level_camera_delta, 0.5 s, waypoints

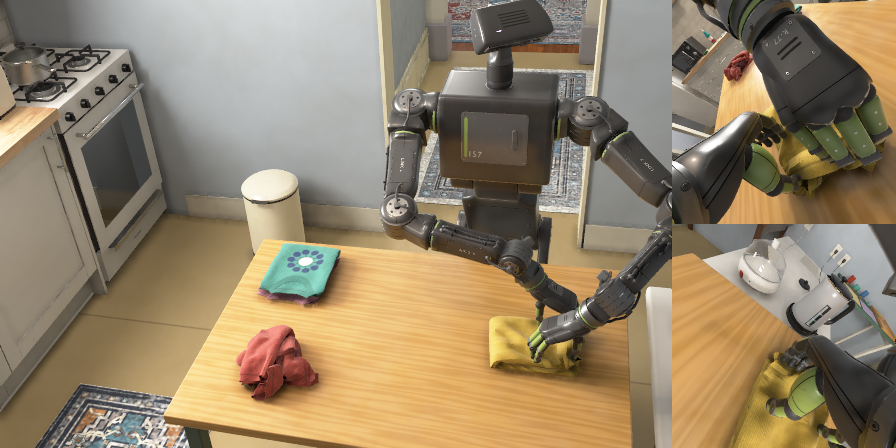R 413 1310 1422, 0 100 0, 96 0 -28, 60, tips 15 9 124, 21 84 125, 4 84 125, -12 84 122, -28 86 110. L 385 1307 1323, -1 100 1, 96 1 -28, 60, tips 15 -9 124, 21 -84 125, 4 -84 125, -13 -84 122, -28 -87 109. Base. Camera 1352, -5 56 82, 100 9 0

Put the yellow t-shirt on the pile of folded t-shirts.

R500516500499500498501t500500500i500500500m500500500r500500500l500500500 L500516500499500499501t500500500i500500500m500500500r500500500l500500500 B500500500
